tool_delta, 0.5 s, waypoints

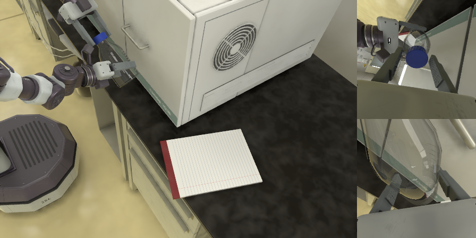R -125 762 770, 69 37 62, 62 -75 -24, 81. L -205 680 816, 59 65 -48, 55 11 83, 66. Camera 1562, 6 80 60, 100 -8 0

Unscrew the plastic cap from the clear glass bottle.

R473510497496496510491 L501500455501500501500
